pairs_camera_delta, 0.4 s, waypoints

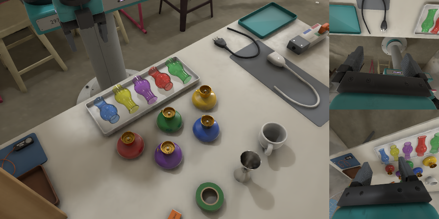R -186 -171 618, 0 62 78, 89 -36 29, 67. L 174 -373 702, 3 58 82, -89 39 -24, 94. Camera 599, -3 -58 -82

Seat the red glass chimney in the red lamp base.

R: position x=+114 y=+14 z=+110 rotation rx=-20.0 ry=-1.3 rz=-4.7 grip=-24 | L: position x=+0 y=+0 z=+0
